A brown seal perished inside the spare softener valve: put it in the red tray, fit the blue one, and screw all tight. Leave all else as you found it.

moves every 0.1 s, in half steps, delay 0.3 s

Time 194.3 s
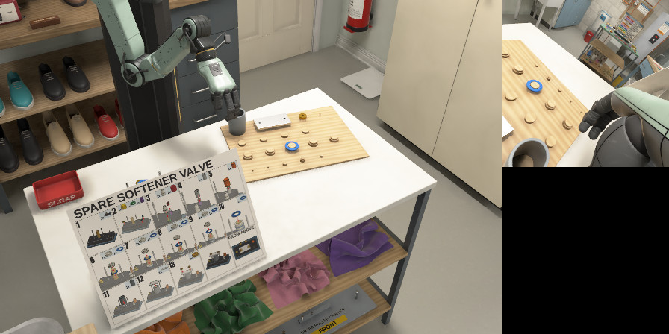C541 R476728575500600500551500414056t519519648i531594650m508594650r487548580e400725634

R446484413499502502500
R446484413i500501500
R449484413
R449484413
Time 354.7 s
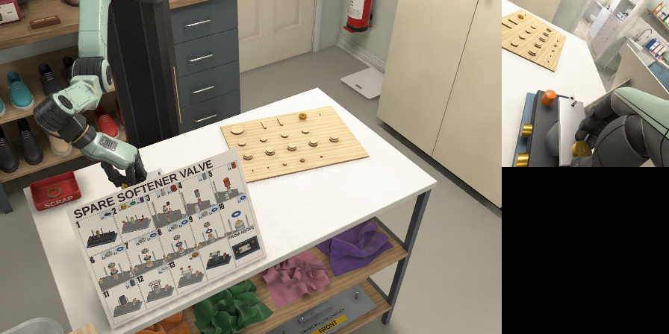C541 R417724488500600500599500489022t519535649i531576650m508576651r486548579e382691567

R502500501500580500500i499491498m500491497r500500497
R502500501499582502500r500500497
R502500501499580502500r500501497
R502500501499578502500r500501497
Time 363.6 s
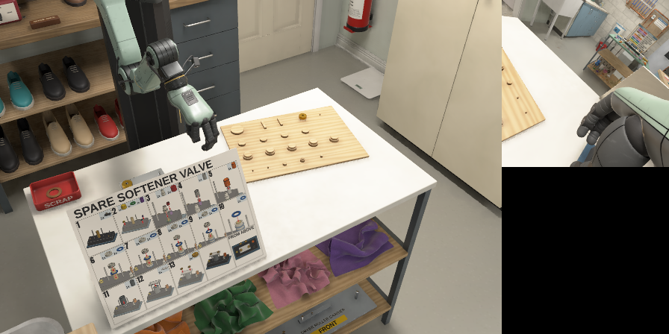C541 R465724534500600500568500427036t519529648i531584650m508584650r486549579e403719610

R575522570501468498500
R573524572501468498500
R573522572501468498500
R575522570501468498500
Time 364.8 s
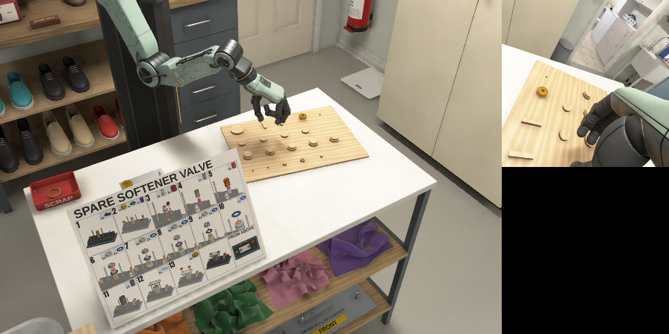C541 R515739582499600500600500492036t519529648i531584650m508584650r486549579e418717621

R572520567500470497500
R564518561500474497500
R547512543501480498500
R530508527501486498500
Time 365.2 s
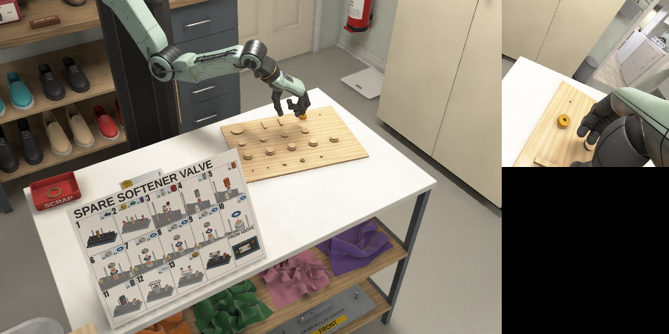C541 R532744598499600500599501517036t519529648i531584650m508584650r486549579e429712622

R514504511
hold
hold
hold
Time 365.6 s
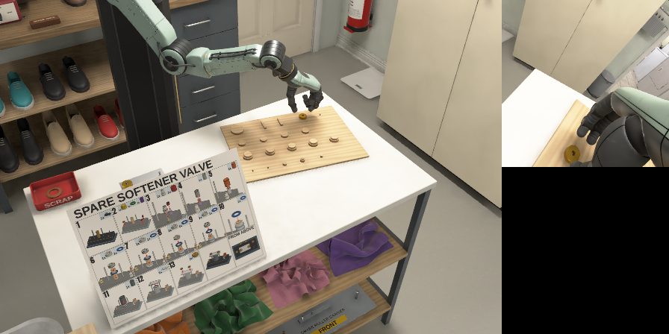C541 R543748608499600500594501533036t519529648i531584650m508584650r486549579e437707623

R498516499
R497530498
R497534498
R500530497i500498500m500498500
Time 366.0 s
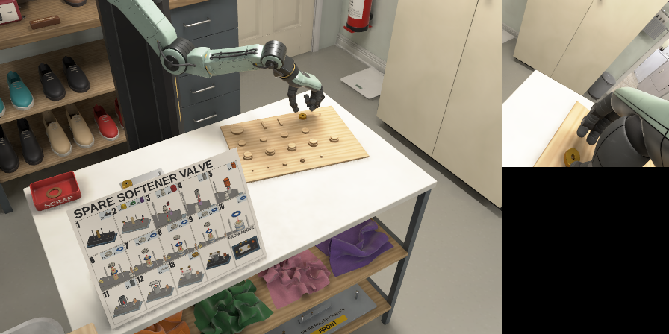C541 R543748609500600500594500533036t519529648i531584650m508584650r486549579e437707623

R500520500t501504501i500494500m500494500
R500506500t501508501i500491500m500491500
Rt500511500i500494500m500494500
Rt500505500i500494500m500494500
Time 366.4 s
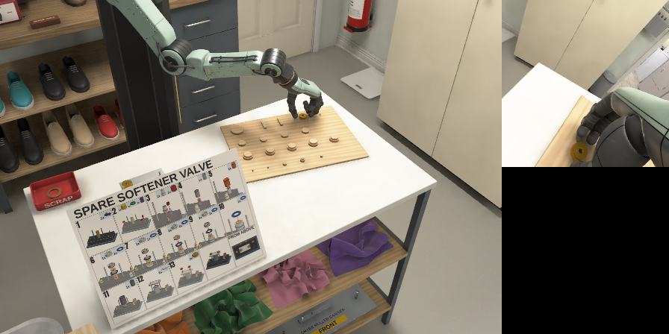C541 R543755608499600500594500533035t519529648i531584650m508584650r486549579e436708624

Rt500501499i500499499m500498499
Rt501506498i499496499m499495498r500500499
R500498500t501513496i499494498m499494497r500500496
R500484500t502516496i499492498m499493497
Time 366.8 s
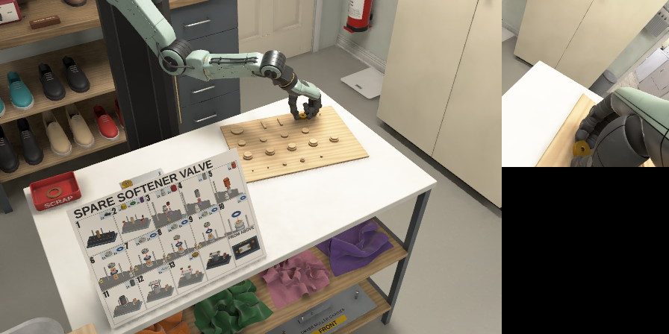C541 R543755608500600500594500533021t519536649i531576650m508577651r486549579e436708624

R497468495m500493497r500500496
R484454475r500500497
R472448449t501514496r500500497
R459456426500502500500r500501497
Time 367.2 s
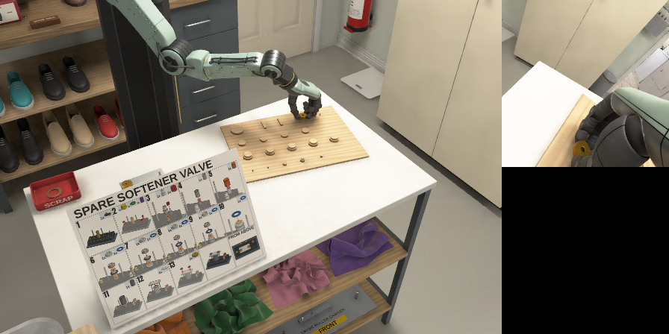C541 R543754608500600500594500533019t520537648i531575650m508575650r486549576e436708624

R450470412r500501497
R446478408
R446478408r500501497
R442478410502502501500
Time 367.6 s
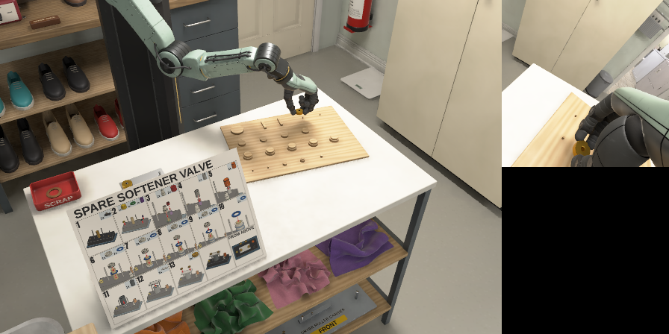C541 R537744598500600500595500532019t520537648i531575650m508575650r486549573e434708619

R440476411
R438478414i498492498r500501498
R435478415499502502500
R434478416
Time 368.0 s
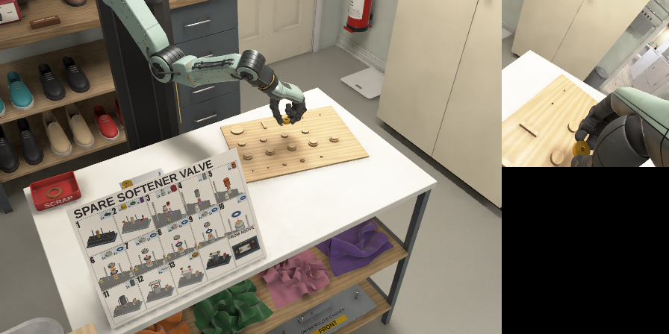C541 R525739578501600500595499532019t520537648i531575650m508575650r486551569e430707610

R433478418
R430478421
R429478423
R425478424500502503500
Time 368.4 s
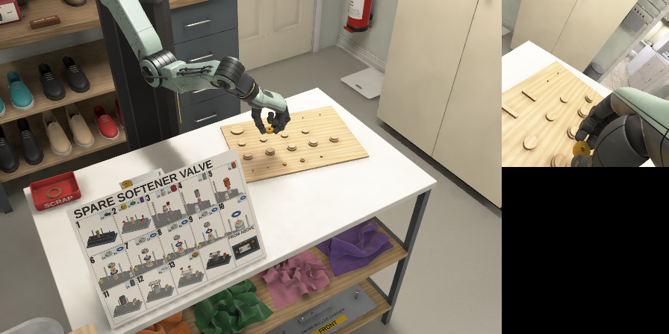C541 R510734558501600500595499531019t520537648i530575650m508575650r486551567e424706601

R423478426
R424478429500502500500
R421478429
R417476431
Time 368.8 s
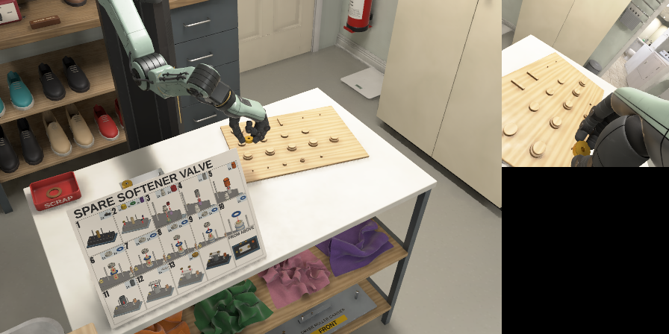C541 R494729541500600500595500530019t520537648i530575650m508575650r486551567e419703591

R418478437499502502500
R416478435
R415478437
R412478440502502501500
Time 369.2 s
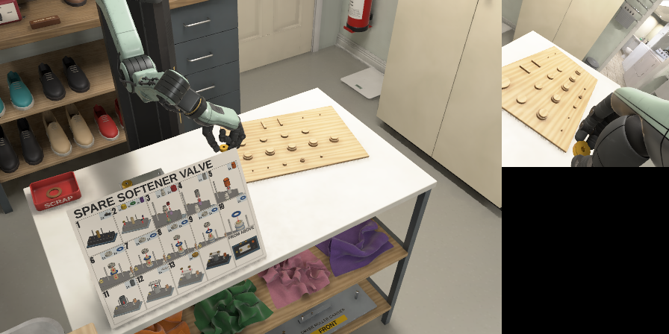C541 R476724525501600500596499529019t520537648i530575650m508575650r486551567e411699582

R413480443
R413486446
R416492451499502502500
R435494463
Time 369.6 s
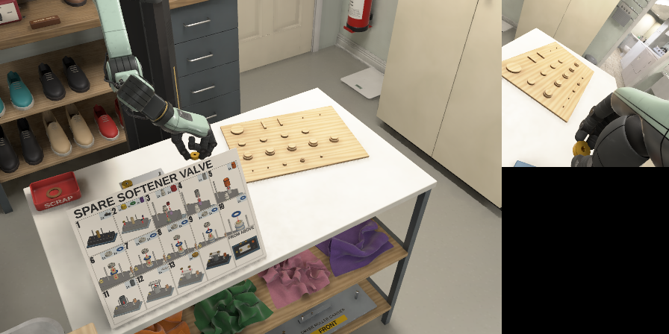C541 R457720511500600500596499528019t520537648i530575650m508575650r486551567e403694573

R458496476
R480498489
R494500498
R500500500
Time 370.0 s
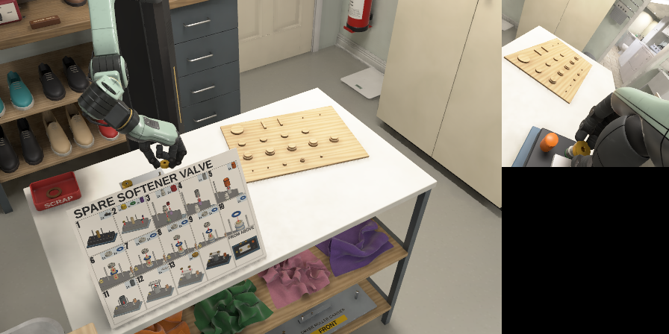C541 R439717501500600500596499527019t520537648i530575650m508575650r486551567e395689567

hold
R500502500
R500510500
R500522500
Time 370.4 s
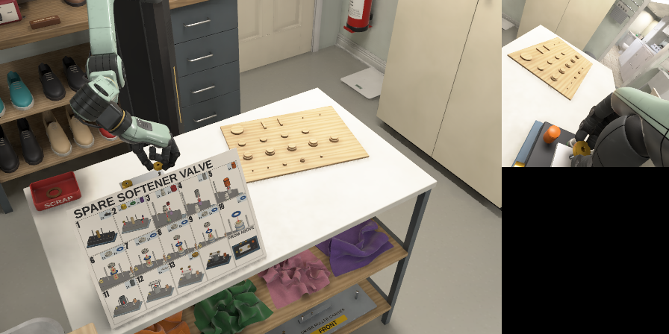C541 R436717499500600500596500527019t520537648i530575650m508575650r486551567e393688566

R499526502
R499524502
R500514500
hold
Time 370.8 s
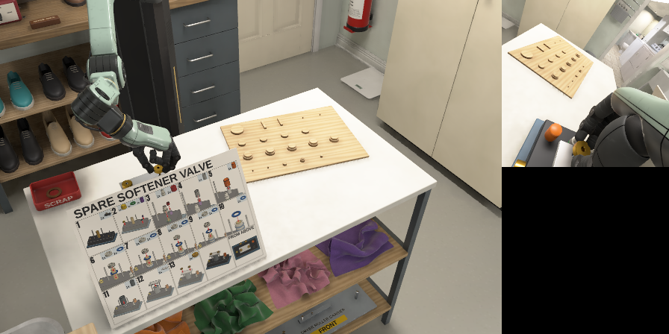C541 R436721499500600500596500527019t520537648i530575650m508575650r486551567e393689566

hold
R500500500500534500500t501516495i499491497m500492497
R499500502500568500500
R499500502498580499500
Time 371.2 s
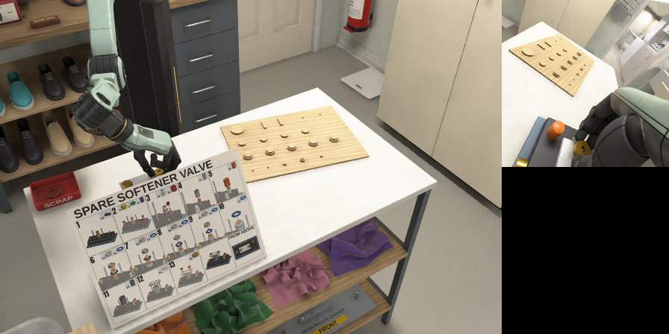C541 R436723499500600500596500527019t519537648i530575650m508575650r486551567e393690567

R499502502500584500500t502516495
R502502501500586500500
R502500501499586502500
R500500503499584502500
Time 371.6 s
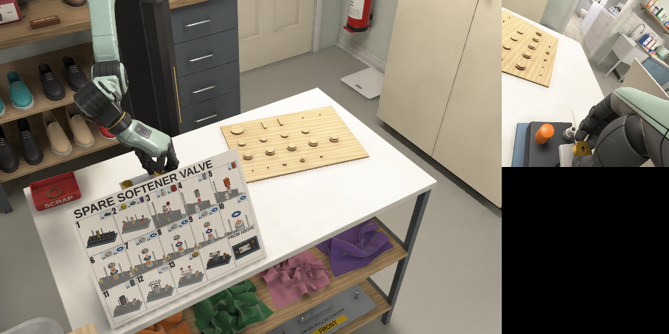C541 R436723499500600500598500478018t518538648i531574650m508575650r486551567e391700576

R500502503499582502500
R500500500499580502500
R500500500499578502500t504516496i498491497m499491497
R502502501499578502500
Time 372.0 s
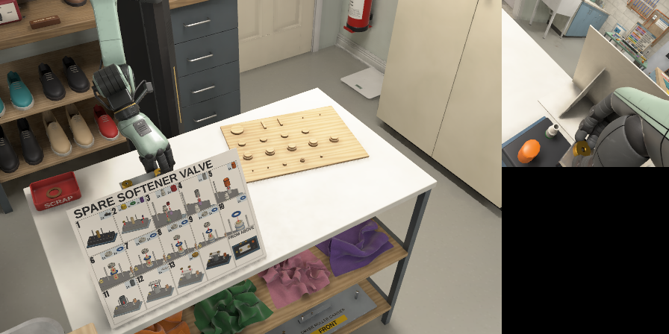C541 R437723499500600500564500423018t518537648i531574650m508575650r486551567e393710589

R502500501500580503500
R502500501502580501500
R502502501500582503500
R502502501500584503500
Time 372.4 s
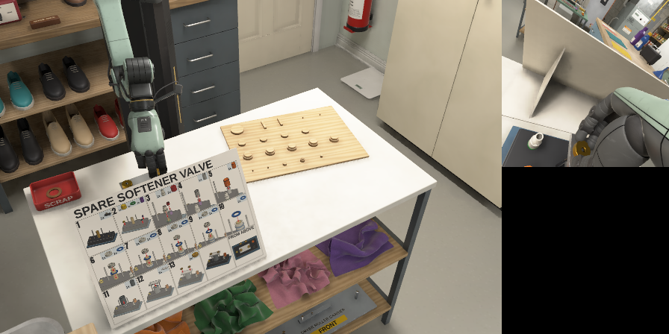C541 R437723499501600500508500400018t519537648i531575650m508575650r486551567e399713595

R503502500500584503500
R503502500502578501500t501512497i499493498m500495498
R500500500502550501500t500504499i500498499m500498499
R500500500502512501500t501500500i500501500m500501500
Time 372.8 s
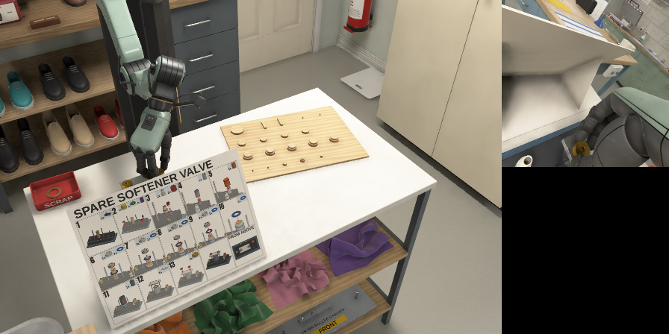C541 R437723499501600500447500415018t520537649i531575650m508574650r486551567e409708593

R500502500502464501500t501499500
R499502502502428501500i500501500m500501500
R499502502500418500500t500499500i500501500m500501500
R500502500500416500500t499497500i500503500m500504500
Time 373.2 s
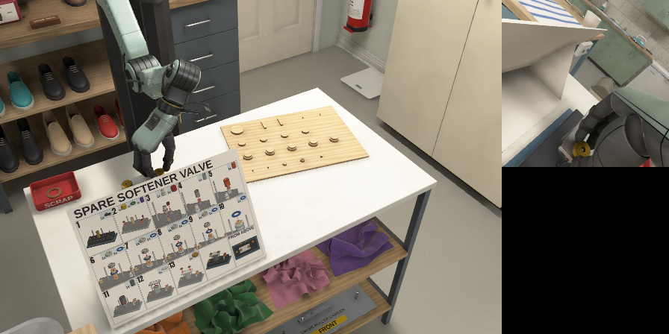C541 R437723499500600500428500431021t519536649i531576650m508576650r486551567e415703589

R500502500500416500500t499494500i500507500m500507500r500498504
R497500500500418497500i500506500m500506500r500497507
R497500500500420497500t500497500i500503500r500498509
R497500500500420497500m501500500r500499507
